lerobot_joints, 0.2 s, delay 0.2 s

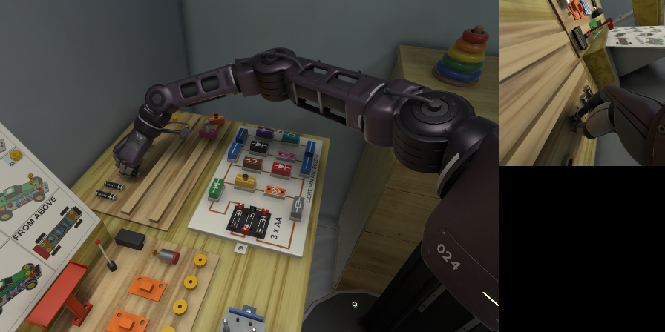R joints 68 78 -86 56 133 -42 -94, 490 -562 21, 27 -30 -91, 74 67 0, 3, tips 13 28 105, 13 51 106, 5 37 62, -8 34 55, -18 33 50. Torso joints 568. Base. Camera 461 44 568, -31 -64 -70, -91 42 2
{"j1.pos": 67.6, "j2.pos": 77.7, "j3.pos": -85.8, "j4.pos": 56.2, "j5.pos": 133.3, "j6.pos": -41.8, "j7.pos": -94.1, "grip.pos": 4, "thumb_x.pos": 12.6, "thumb_y.pos": 28.2, "thumb_z.pos": 105.0, "index_x.pos": 13.2, "index_y.pos": 51.2, "index_z.pos": 105.7, "middle_x.pos": 4.7, "middle_y.pos": 37.1, "middle_z.pos": 61.9, "ring_x.pos": -8.5, "ring_y.pos": 33.9, "ring_z.pos": 55.5, "little_x.pos": -17.5, "little_y.pos": 32.9, "little_z.pos": 49.8, "t1.pos": 567.8, "forward.pos": 0.0, "left.pos": 0.0, "turn_left.pos": 0.0}

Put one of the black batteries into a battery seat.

{"j1.pos": 72.6, "j2.pos": 80.3, "j3.pos": -86.0, "j4.pos": 61.6, "j5.pos": 125.1, "j6.pos": -42.6, "j7.pos": -84.0, "grip.pos": 0, "thumb_x.pos": 12.8, "thumb_y.pos": 34.0, "thumb_z.pos": 103.4, "index_x.pos": 13.4, "index_y.pos": 45.6, "index_z.pos": 104.1, "middle_x.pos": 5.5, "middle_y.pos": 37.2, "middle_z.pos": 56.7, "ring_x.pos": -8.4, "ring_y.pos": 33.9, "ring_z.pos": 51.4, "little_x.pos": -17.7, "little_y.pos": 33.0, "little_z.pos": 46.3, "t1.pos": 567.7, "forward.pos": 0.1, "left.pos": 0.3, "turn_left.pos": 0.0}
